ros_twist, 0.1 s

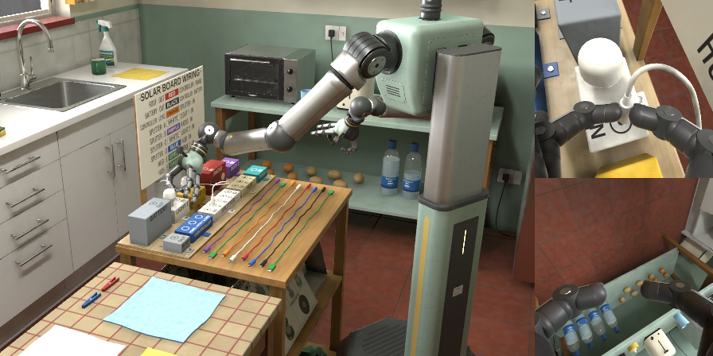R 435 23 133, 57 -6 -82, 74 48 47, 27, tips 0 -24 129, 23 103 129, 0 21 131, -23 103 129. L 477 687 94, -20 70 -68, 96 27 0, 5, tips 0 14 130, 23 -77 145, 0 -9 132, -23 -79 145. Base. Camera -1350 1542 947, 77 -52 -37, -56 -83 1

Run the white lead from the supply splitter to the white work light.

right_twist: {linear: {x: -0.003, y: -0.003, z: 0.002}, angular: {x: 0.00, y: 0.00, z: 0.00}}
right_gripper: {position: 0.027}
right_thumb: {thumb_x: 0.000, thumb_y: 0.000, thumb_z: 0.000}
right_index: {index_x: 0.000, index_y: 0.000, index_z: 0.000}
right_middle: {middle_x: 0.000, middle_y: 0.000, middle_z: 0.000}
right_ring: {ring_x: 0.000, ring_y: 0.000, ring_z: 0.000}
left_twist: {linear: {x: -0.003, y: -0.003, z: 0.004}, angular: {x: 0.00, y: 0.00, z: 0.00}}
left_gripper: {position: 0.000}
left_thumb: {thumb_x: 0.000, thumb_y: 0.000, thumb_z: 0.000}
left_index: {index_x: 0.000, index_y: 0.000, index_z: 0.000}
left_middle: {middle_x: 0.000, middle_y: -0.010, middle_z: 0.005}
left_ring: {ring_x: 0.000, ring_y: 0.000, ring_z: 0.000}
cmd_vel: {linear: {x: 0.000, y: 0.000}, angular: {z: 0.00}}
